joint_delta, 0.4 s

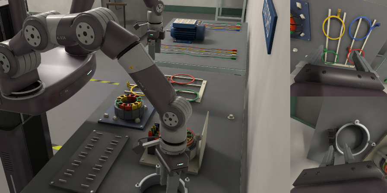R joints 10 55 14 68 -3 45 -45, 545 -281 98, -4 -3 -100, -61 80 0, 30. L joints 51 20 25 101 0 34 -51, 297 474 189, 0 0 -100, 0 100 0, 94. Torso joints 817. Base. Camera 672 -895 687, -26 85 -46, 96 29 -1

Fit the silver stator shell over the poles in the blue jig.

R539528496472528487551500 L500500500500499500501500 B500500500
